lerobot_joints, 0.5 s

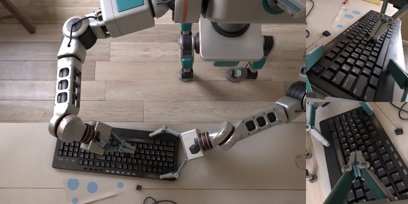R joints 97 74 -48 82 -87 98 -100, 680 -459 36, 21 69 -69, 96 -28 2, 0. L joints 104 -15 -68 62 -125 39 -23, 701 -366 23, 24 -90 -37, -97 -26 0, 141. Torso joints 54. Camera 749 -370 1047, -24 -1 -97, -1 100 -1
{"right_j1.pos": 97.4, "right_j2.pos": 74.1, "right_j3.pos": -47.6, "right_j4.pos": 81.8, "right_j5.pos": -87.0, "right_j6.pos": 98.4, "right_j7.pos": -100.4, "right_grip.pos": 0, "left_j1.pos": 104.0, "left_j2.pos": -14.9, "left_j3.pos": -68.0, "left_j4.pos": 62.0, "left_j5.pos": -124.7, "left_j6.pos": 38.7, "left_j7.pos": -22.8, "left_grip.pos": 98, "t1.pos": 53.6}

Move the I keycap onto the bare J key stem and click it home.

{"right_j1.pos": 104.9, "right_j2.pos": 69.3, "right_j3.pos": -48.7, "right_j4.pos": 77.4, "right_j5.pos": -93.8, "right_j6.pos": 104.5, "right_j7.pos": -99.3, "right_grip.pos": 16, "left_j1.pos": 104.4, "left_j2.pos": -15.2, "left_j3.pos": -68.9, "left_j4.pos": 60.8, "left_j5.pos": -127.3, "left_j6.pos": 39.5, "left_j7.pos": -20.8, "left_grip.pos": 97, "t1.pos": 49.8}
